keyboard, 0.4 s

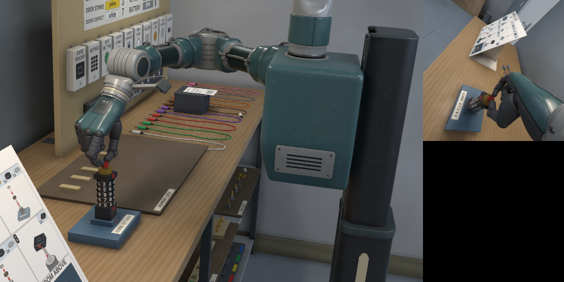R -198 454 1137, -2 100 -1, -45 -2 -89, 2, tips 17 33 108, 19 56 109, 6 45 63, -10 43 56, -22 42 51. Base. Camera 605, 2 32 95, 100 -6 0

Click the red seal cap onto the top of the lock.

> x2 thumb 1 -1 -1
